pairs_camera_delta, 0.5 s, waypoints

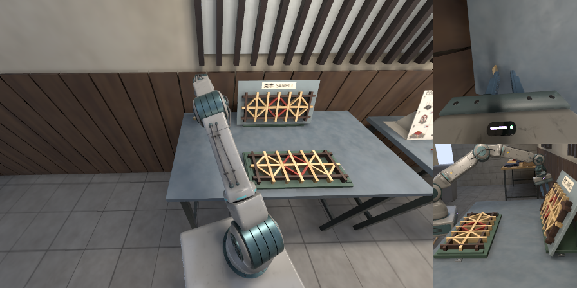R -79 -193 931, -1 54 84, 22 83 -52, 24. Base. Camera 622, 0 -69 -73

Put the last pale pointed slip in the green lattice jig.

position x=-39 y=-11 z=+24 rotation rx=+0.8 ry=+0.8 rz=+3.4 | base forward=+0 left=+0 turn_left=+0.0
